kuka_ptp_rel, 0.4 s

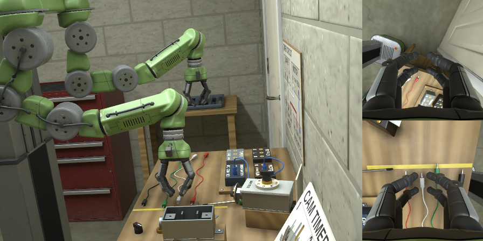R joints -11 -33 85 47 122 127 -36, 444 -183 39, 0 -23 -97, -100 0 0, 16, tips 18 -16 147, 18 16 147, -18 17 147, -18 -17 147. L joints 23 -11 87 42 65 -161 -115, 466 385 176, -3 9 -100, 94 33 0, 16, tips 18 16 147, 18 -16 147, -18 -16 147, -18 17 147. Torso joints 762. Base. Camera 649 -1298 544, -15 96 -25, 99 12 -10

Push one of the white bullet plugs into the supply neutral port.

R: PTP_REL {A1 -4.53, A2 1.06, A3 5.10, A4 0.40, A5 -19.44, A6 15.64, A7 -10.84}
R: GRIP(16.1)
L: PTP_REL {A1 -12.65, A2 -11.65, A3 -0.68, A4 11.90, A5 -23.86, A6 12.16, A7 -10.31}
SET_torso({t1 -2.4})
